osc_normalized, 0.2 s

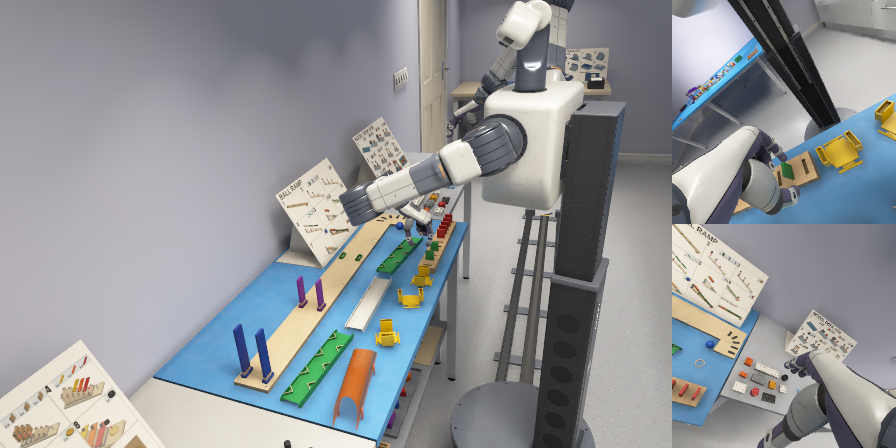R 409 -473 333, 0 0 -100, 100 0 0, 96, tips 15 -12 123, 21 106 124, 4 106 125, -13 107 122, -28 104 102. L 367 -14 100, 0 1 -100, 94 34 0, 23, tips 15 -21 125, 15 -73 125, 7 -44 74, -10 -40 66, -21 -39 59. Base. Camera -291 1254 842, 56 -71 -42, -81 -58 -9

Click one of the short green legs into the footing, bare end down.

[0.000, 0.000, 0.000, 0.000, 0.000, 0.000, -1.00, 0.000, 0.000, 0.000, 0.000, 0.000, 0.000, 0.000, 0.000, 0.000, 0.000, 0.000, 0.000, 0.000, 0.000, 0.000, -0.079, -0.140, -0.103, -0.003, -0.004, -0.144, 0.52, 0.000, 0.000, 0.000, 0.000, 0.000, 0.000, 0.000, 0.000, 0.000, 0.000, 0.000, 0.000, 0.000, 0.000, 0.000, 0.000, 0.000, 0.000]
